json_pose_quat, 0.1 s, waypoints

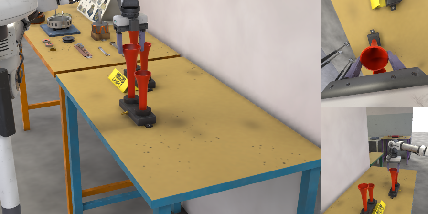R 782 -45 234, 0 -1 -100, 87 -49 0, 71. Base. Camera -636 -1184 826, 74 53 -41, 58 -81 1
{"arm": {"position": [0.782, -0.045, 0.234], "rotation": [0.004, 0.863, 0.506, -0.002], "gripper": 0.071}, "base": [0.000, 0.000, 0.000]}

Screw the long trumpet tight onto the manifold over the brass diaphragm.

{"arm": {"position": [0.783, -0.045, 0.234], "rotation": [0.004, 0.912, 0.410, -0.003], "gripper": 0.066}, "base": [0.000, 0.000, -0.001]}
